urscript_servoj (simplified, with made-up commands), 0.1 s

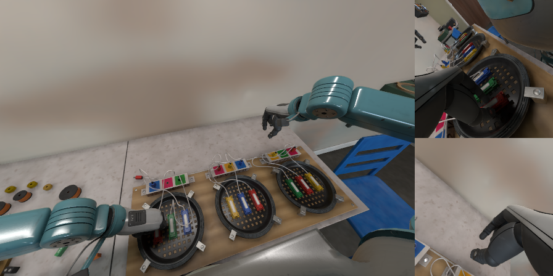R joints 58 81 -47 135 56 -75 58, 444 -330 169, 0 0 -100, 100 -8 0, 13, tips 15 27 125, 15 66 125, 6 43 74. L joints 81 57 -108 139 56 -40 1, 279 107 25, 0 1 -100, -5 100 1, 4, tips 15 -33 124, 16 -60 125, 7 -45 63. Torso joints 263. Base. Head -16 48. Camera 162 -22 524, 64 -18 -74, -27 -96 0
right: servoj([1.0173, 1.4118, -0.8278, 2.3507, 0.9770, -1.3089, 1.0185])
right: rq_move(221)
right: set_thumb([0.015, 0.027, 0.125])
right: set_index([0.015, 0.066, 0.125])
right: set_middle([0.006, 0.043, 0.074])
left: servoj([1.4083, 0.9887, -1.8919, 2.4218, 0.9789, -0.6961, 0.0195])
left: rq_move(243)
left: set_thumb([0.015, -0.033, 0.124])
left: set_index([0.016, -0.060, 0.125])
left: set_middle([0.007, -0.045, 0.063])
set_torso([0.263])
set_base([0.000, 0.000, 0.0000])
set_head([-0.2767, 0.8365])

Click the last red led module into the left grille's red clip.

right: servoj([1.0175, 1.4109, -0.8279, 2.3498, 0.9769, -1.3092, 1.0180])
right: rq_move(220)
left: servoj([1.4043, 0.9867, -1.8938, 2.4165, 0.9763, -0.6931, 0.0170])
left: rq_move(254)
left: set_thumb([0.016, -0.044, 0.120])
left: set_index([0.017, -0.051, 0.122])
set_head([-0.2743, 0.8365])
